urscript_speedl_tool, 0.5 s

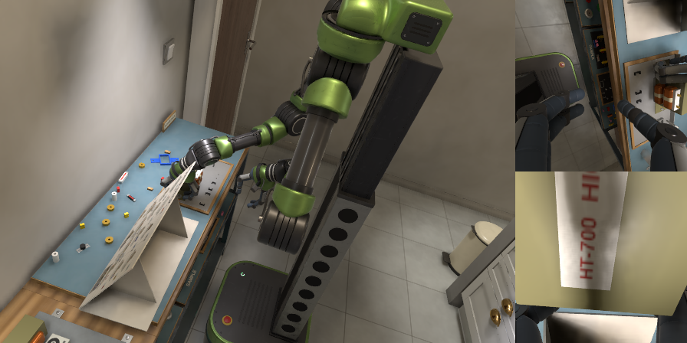R -82 983 1003, -1 100 0, 100 1 -6, 28, tips 0 -27 130, 12 19 130, -12 19 131. L 147 879 943, -33 94 9, -81 -33 48, 43, tips 0 30 145, 12 -30 147, -12 -30 147. Base. Camera 1021, 13 62 77, 98 -21 0

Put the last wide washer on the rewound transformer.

speedl(in_tool([0.061, 0.009, -0.189, 0.00, 0.01, 0.38]), a=5) # right
rq_move(203) # right
set_thumb([0.000, 0.006, -0.002]) # right
set_index([0.000, 0.002, 0.000]) # right
set_middle([0.000, 0.002, 0.000]) # right
speedl(in_tool([0.000, 0.000, 0.000, 0.00, 0.00, 0.00]), a=5) # left
rq_move(168) # left
set_thumb([0.000, 0.000, 0.000]) # left
set_index([0.000, 0.000, 0.000]) # left
set_middle([0.000, 0.000, 0.000]) # left
set_base([0.000, 0.000, 0.000])
